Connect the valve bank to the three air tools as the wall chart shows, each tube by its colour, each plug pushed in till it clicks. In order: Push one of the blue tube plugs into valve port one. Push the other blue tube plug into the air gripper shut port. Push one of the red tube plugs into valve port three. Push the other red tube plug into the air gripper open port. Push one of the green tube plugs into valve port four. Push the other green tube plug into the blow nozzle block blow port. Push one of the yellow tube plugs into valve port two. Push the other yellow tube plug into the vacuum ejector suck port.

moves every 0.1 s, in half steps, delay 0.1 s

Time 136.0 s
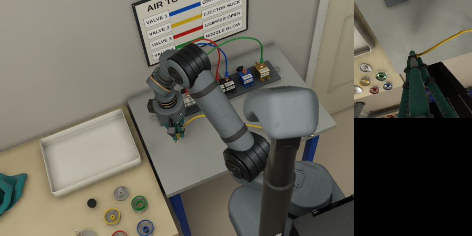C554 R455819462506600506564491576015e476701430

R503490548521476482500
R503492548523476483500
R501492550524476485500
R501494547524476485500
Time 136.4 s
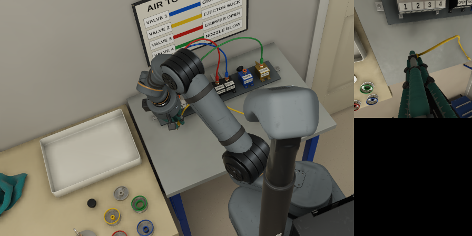C554 R455817472515597521549474583015e473702428

R503496545526476486500
R504496547526476489500
R504498544527476490500
R504500541528476492500
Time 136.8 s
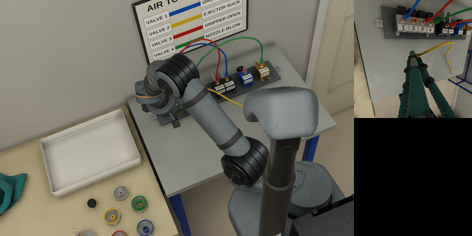C554 R456816484517588544529452583015e469705426

R504502538528476492500
R504502538528478492500
R504506538530480493500
R503508537530480496500
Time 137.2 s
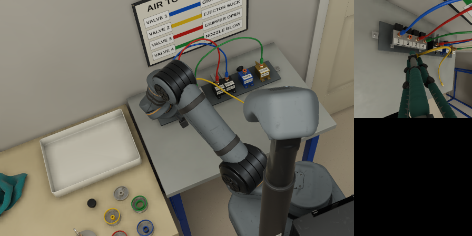C554 R456816493512576564513435575015e467709425

R503510540531478497500
R501512544530480499500
R498518549521486499500
R497520554513494499500
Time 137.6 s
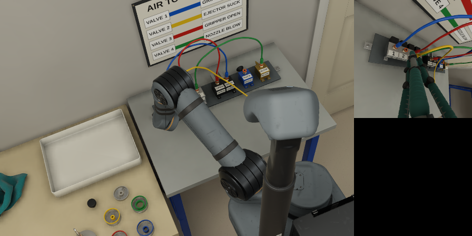C554 R456818501504562578503422562015e466716427

R498520547
R497516531500498500500
R500510514
hold
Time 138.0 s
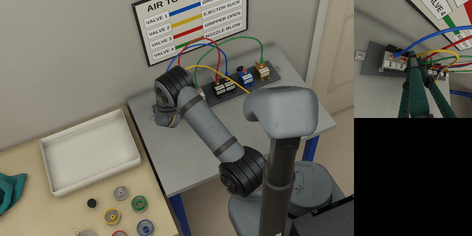C554 R455822511502559580502419559015e466723433

hold
hold
hold
hold
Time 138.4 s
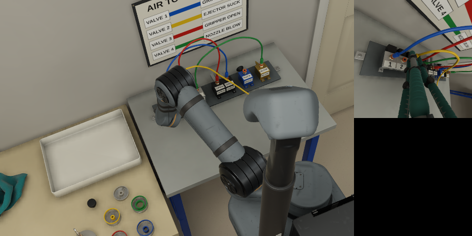C554 R455822511502559580502420559015e466723434

hold
hold
hold
hold
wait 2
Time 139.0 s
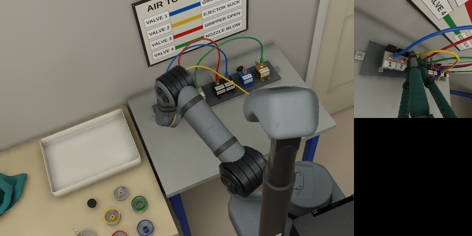C554 R455822511502559580502420559015e466723434

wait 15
R499502499503500500500
R496506496506500500500
R494508494507500499500
R496508496e493518490
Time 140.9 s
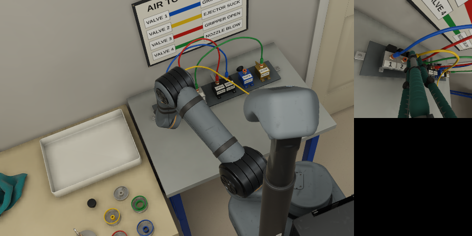C554 R454823510502558581502419558015e465725434

R497510497503500500500
R500510497
R500510500
R500510500
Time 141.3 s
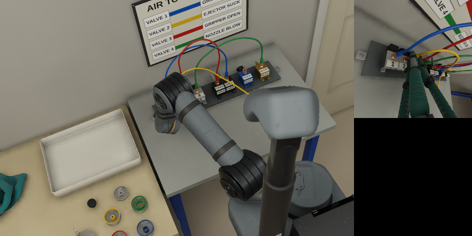C554 R454825509503556583501417556015e464728433

R500512500
R501512499
R500512497
R500516497
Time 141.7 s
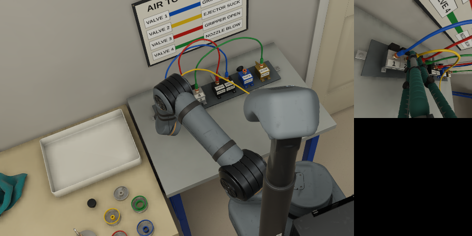C554 R454827509502555584502416555015e464731433

R500518497
R500518497
R501520496
R501524496
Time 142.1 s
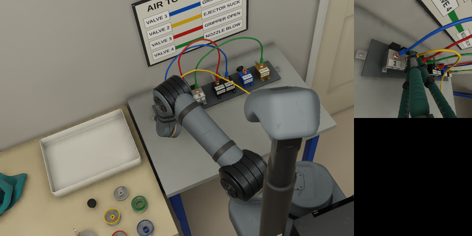C554 R454828509502554584502416554015e463732433

R501528496
R501530496
R501528496
R501532496
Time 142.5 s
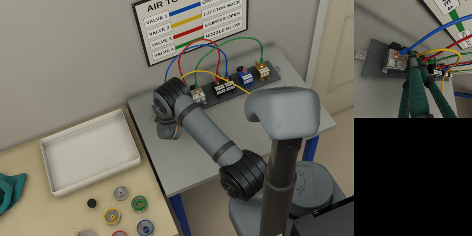C554 R454829509502553585502415553015e463734434

R497502503500500500500
hold
hold
hold
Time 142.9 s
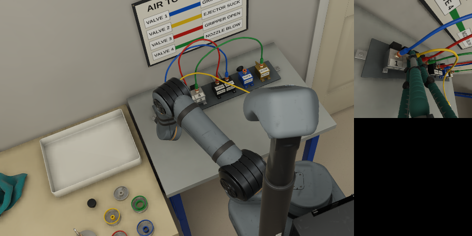C554 R454830510503553585502415553015e462735433

hold
hold
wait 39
R499498501500500500513
hold
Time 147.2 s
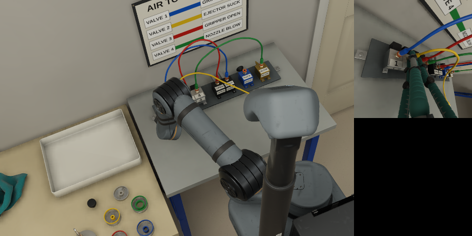C554 R454830510503553585502415553015e462735434

hold
hold
R501496493
R506482475
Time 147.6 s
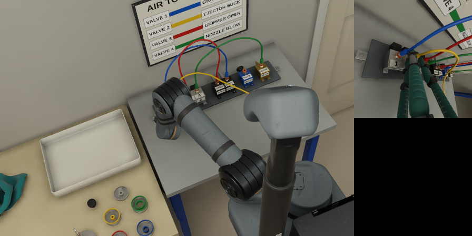C554 R454830510503553585502415553028e462734434

R514468458499500501500
R533456448494504503500
R553454454486510503500
R565464469479516504500
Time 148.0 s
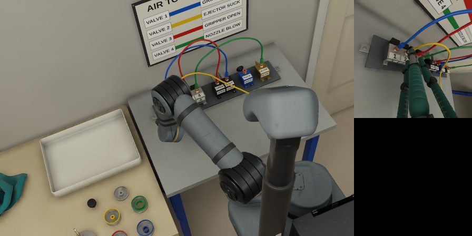C554 R459822500503556583504417556028e466721428

R571476486473520507500
R571484498472522505500
R572488502470524504500
R572494505470526504500
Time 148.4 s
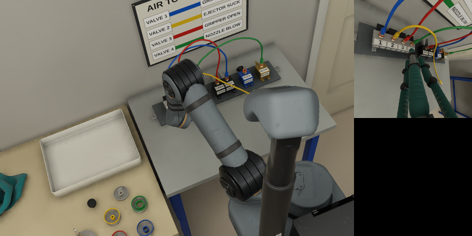C554 R472817497510569572515428567028e474710429

R569496507472526503500
R569498510472526503500
R569500513473526501500
R568502515473526498500
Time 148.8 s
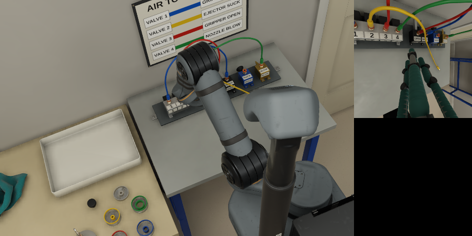C554 R487816498521582553531443577028e484702436

R568504515473526498500
R568506515475528497500
R568508512475528497500
R565510512476528496500
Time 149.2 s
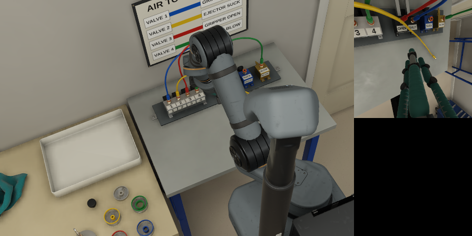C554 R502816502531590531546457578028e494702448

R566512513477528494500
R566514513477528491500
R564516513479526490500
R564518513480526489500
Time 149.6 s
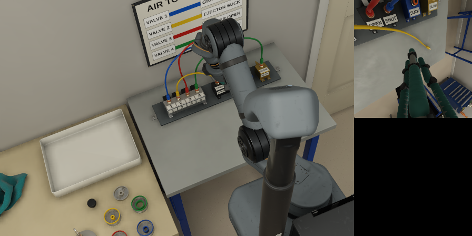C554 R517819504539592507561468573028e501709461

R564522510480526486500
R568526509482526484500
R568532506485524484500
R568542503490518487500
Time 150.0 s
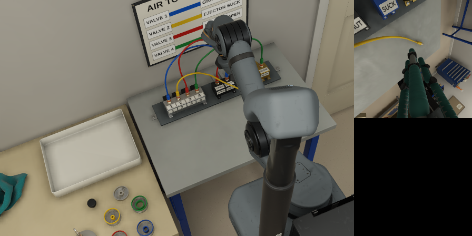C554 R531823507547587484572473564028e508724474

R562548498494510491500
R548544495
R528532495
R511516497500500500500
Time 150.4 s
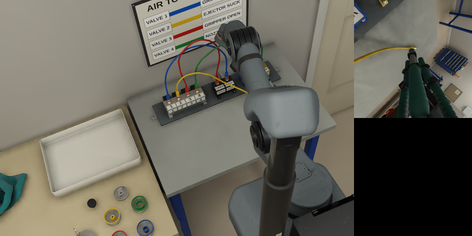C554 R545834506551582474576472559028e516737480

hold
hold
hold
R513514490
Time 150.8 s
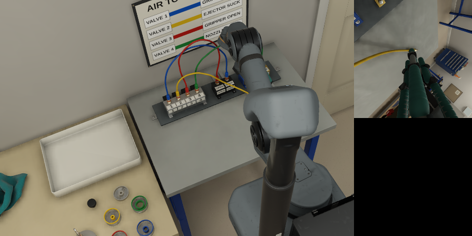C554 R546835506551582474576472559028e516737481

R526530483501500499500
R527536485
R521530487
R516522490
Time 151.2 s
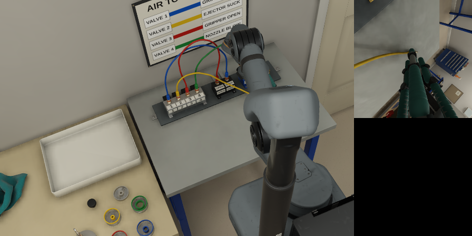C554 R550840504552582474575471559028e518739481

R511516494501500501495
R510512496
R507510496
hold
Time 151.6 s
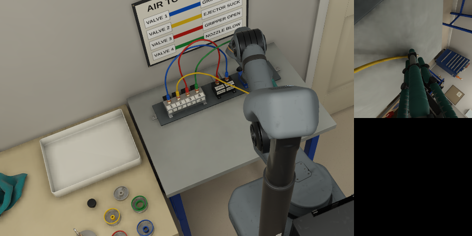C554 R553844502551582475576471559024e520740482

hold
hold
R500500500500500500489
hold
